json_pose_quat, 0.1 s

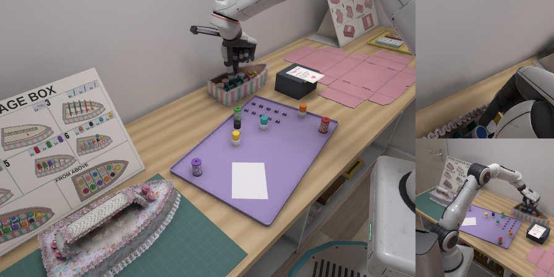R 685 -401 69, 1 -4 -100, 6 -100 4, 12, tips 22 43 176, 22 89 179, 9 63 90, -14 60 80, -32 59 73. Base. Camera 327 534 570, 36 -68 -64, -90 -42 -5
{"arm": {"position": [0.685, -0.401, 0.069], "rotation": [0.021, 0.999, 0.031, 0.003], "gripper": 0.012, "thumb": [0.022, 0.043, 0.176], "index": [0.022, 0.089, 0.179], "middle": [0.009, 0.063, 0.090], "ring": [-0.014, 0.060, 0.080], "little": [-0.032, 0.059, 0.073]}, "base": [0.000, 0.000, 0.000]}

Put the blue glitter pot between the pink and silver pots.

{"arm": {"position": [0.685, -0.401, 0.068], "gripper": 0.019, "thumb": [0.022, 0.036, 0.176], "index": [0.021, 0.095, 0.178], "middle": [0.009, 0.063, 0.092], "ring": [-0.014, 0.060, 0.081], "little": [-0.032, 0.058, 0.075]}}
